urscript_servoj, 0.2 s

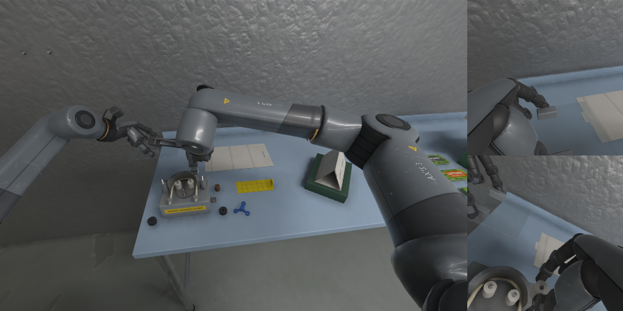R joints 79 49 -63 100 -125 85 -93, 576 -14 1016, 4 15 -99, 96 -29 0, 5, tips 16 32 123, 25 61 124, 6 45 63, -14 42 56. L joints 54 47 -32 68 -100 60 -153, 705 119 1029, -6 -57 -82, -100 3 6, 51, tips 17 -2 124, 28 -94 125, 6 -45 64, -14 -43 56. Torso joints 642. Base. Head -14 39. Camera 134 -21 1408, 75 -19 -63, -25 -97 0
servoj([1.3799, 0.8509, -1.1072, 1.7524, -2.1785, 1.4752, -1.6233]) # right
rq_move(243) # right
set_thumb([0.016, 0.032, 0.123]) # right
set_index([0.025, 0.061, 0.124]) # right
set_middle([0.006, 0.045, 0.063]) # right
set_ring([-0.014, 0.042, 0.056]) # right
servoj([0.9403, 0.8231, -0.5565, 1.1911, -1.7396, 1.0401, -2.6720]) # left
rq_move(120) # left
set_thumb([0.017, -0.002, 0.124]) # left
set_index([0.028, -0.094, 0.125]) # left
set_middle([0.006, -0.045, 0.064]) # left
set_ring([-0.014, -0.043, 0.056]) # left
set_torso([0.642])
set_base([0.000, 0.000, 0.0000])
set_head([-0.2480, 0.6822])

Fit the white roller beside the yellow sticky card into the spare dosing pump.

servoj([1.4086, 0.7345, -1.1394, 1.7461, -2.2172, 1.5389, -1.5123]) # right
rq_move(255) # right
set_thumb([0.019, 0.044, 0.120]) # right
set_index([0.024, 0.049, 0.120]) # right
set_ring([-0.013, 0.042, 0.056]) # right
rq_move(160) # left
set_thumb([0.019, -0.019, 0.124]) # left
set_index([0.026, -0.076, 0.126]) # left
set_ring([-0.013, -0.042, 0.056]) # left
set_base([0.000, 0.000, -0.0002])
set_head([-0.2468, 0.6815])
